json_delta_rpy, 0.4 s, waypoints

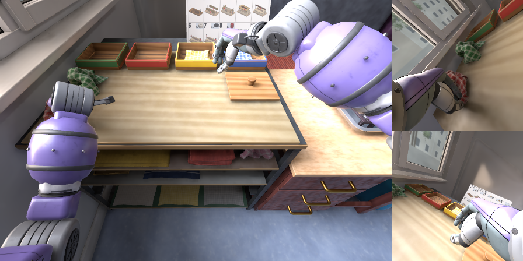R 667 -67 178, 24 32 -92, 93 21 31, 20, tips 15 29 125, 21 65 125, 4 64 125, -13 65 122. L 576 397 30, 2 33 -94, -69 -68 -25, 5, tips 15 -36 124, 21 -56 126, 4 -56 125, -13 -55 122. Base. Head 0 50. Camera 196 0 435, 64 0 -77, 0 -100 0

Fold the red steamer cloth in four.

{"right": {"position": {"x": 0.1, "y": 0.0, "z": 0.0}, "thumb": {"thumb_x": 0.2, "thumb_y": -0.1, "thumb_z": 0.0}, "index": {"index_x": 0.0, "index_y": 0.1, "index_z": 0.0}, "middle": {"middle_x": 0.0, "middle_y": 0.1, "middle_z": 0.0}, "ring": {"ring_x": 0.0, "ring_y": 0.1, "ring_z": 0.0}}, "left": {"position": {"x": 0.1, "y": 0.3, "z": -2.4}, "grip": 0.00, "thumb": {"thumb_x": -0.1, "thumb_y": -5.5, "thumb_z": 0.5}, "index": {"index_x": 0.1, "index_y": 9.1, "index_z": -1.2}, "middle": {"middle_x": 0.0, "middle_y": 7.9, "middle_z": -0.4}, "ring": {"ring_x": 0.0, "ring_y": 7.7, "ring_z": 0.0}}, "base": {"forward": 0.1, "left": 0.0, "turn_left": 0.0}, "head": {"pan": -0.1, "tilt": 0.0}}
